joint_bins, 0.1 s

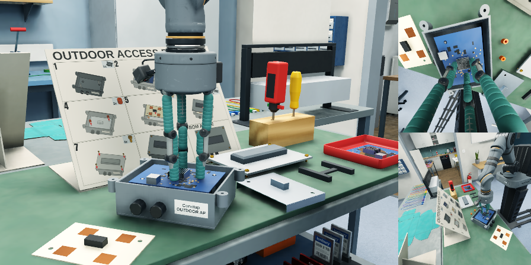R joints -54 26 36 105 -12 46 131, 480 304 85, 0 0 -100, 91 -41 0, 35. Torso joints 800. Camera -75 696 314, 77 -59 -24, -60 -80 1

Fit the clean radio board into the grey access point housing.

128 128 128 128 128 128 128 55 128
